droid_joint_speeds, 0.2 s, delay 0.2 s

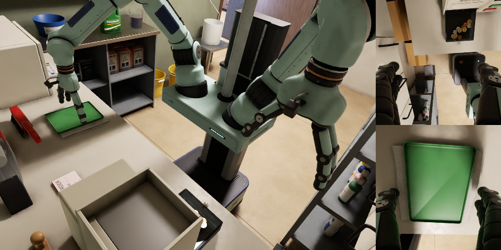R joints -22 40 -43 95 -7 57 59, 612 -336 51, 0 0 -100, -4 -100 0, 152, tips 0 -93 176, 15 91 178, -15 91 178. L joints 1 8 -14 75 -54 111 38, 490 478 363, 0 0 -100, 0 -100 0, 152, tips 0 92 177, 15 -91 178, -15 -91 178. Torso joints 474. Camera 929 564 706, -61 -50 -62, -70 70 12

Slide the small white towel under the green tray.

[-0.38, -0.39, -0.21, 0.12, -0.35, 0.36, 0.06, 0.00, 0.000, 0.000, 0.000, 0.000, 0.000, 0.000, 0.000, 0.000, 0.000, 0.00, 0.01, 0.00, -0.01, 0.00, 0.00, 0.00, 0.00, 0.000, 0.000, 0.000, 0.000, 0.000, 0.000, 0.000, 0.000, 0.000, -0.001]
